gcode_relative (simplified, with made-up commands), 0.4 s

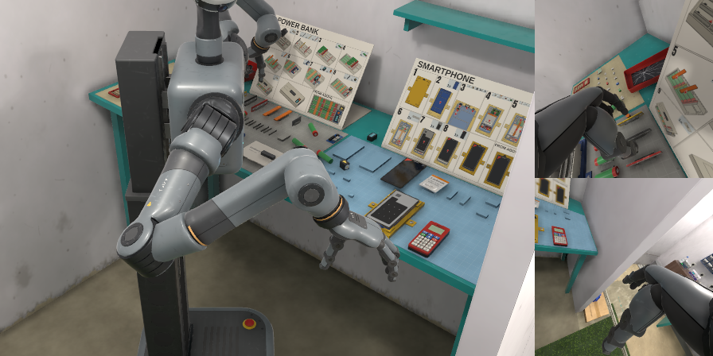R 350 -493 255, 0 0 -100, 100 0 0, 96, tips 17 -13 122, 29 106 123, 6 107 125, -18 107 121. L 153 640 104, 11 -1 -99, 81 -58 9, 33, tips 17 -12 124, 27 -80 125, 6 -44 75, -13 -40 67. Base. Camera 152 -1328 1026, 3 82 -57, 100 -2 2

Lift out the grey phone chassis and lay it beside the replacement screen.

T1 G91 G1 X0.6 Y-0.5 Z-0.4
T2 G91 G1 X88.6 Y-66.0 Z0.9 A0.2 B1.4 C4.3 S33.4
